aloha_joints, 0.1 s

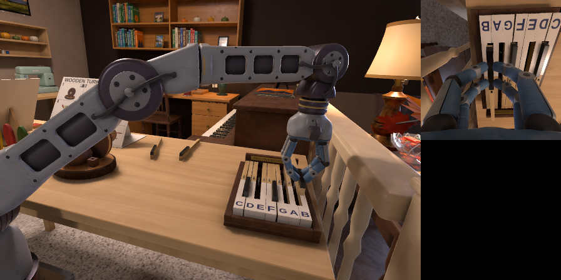R joints 64 47 40 0 93 -157, 623 -636 104, 0 1 -100, -5 100 1, 6, tips 18 -12 146, 18 10 146, -18 11 146, -18 -11 146. Torso joints 116. Camera 77 -564 344, 91 26 -31, 29 -96 3
[1.115, 0.817, 0.707, 0.007, 1.624, -2.735, 0.05, 0.018, -0.012, 0.146, 0.018, 0.010, 0.146, -0.018, 0.011, 0.146, -0.018, -0.011, 0.146, 0.116]

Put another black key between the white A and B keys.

[1.116, 0.810, 0.725, 0.010, 1.608, -2.731, 0.00, 0.018, -0.002, 0.142, 0.018, -0.004, 0.140, -0.018, -0.005, 0.139, -0.018, 0.006, 0.139, 0.116]
